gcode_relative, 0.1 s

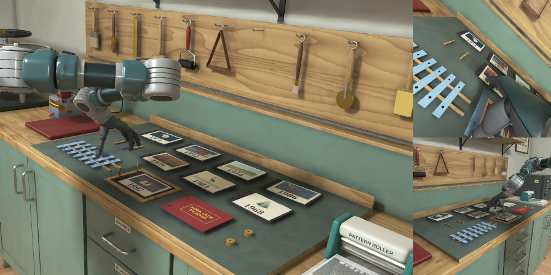R 397 -353 99, 2 -1 -100, 71 -70 2, 96, tips 16 -17 121, 24 125 114, 4 110 127, -15 127 113, -28 76 109. Base. Camera -1007 -528 612, 95 -9 -31, -7 -100 6

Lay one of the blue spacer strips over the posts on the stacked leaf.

G91 G1 X-11.7 Y-13.1 Z0.1 A0.5 B-0.6 C0.0 S96.0
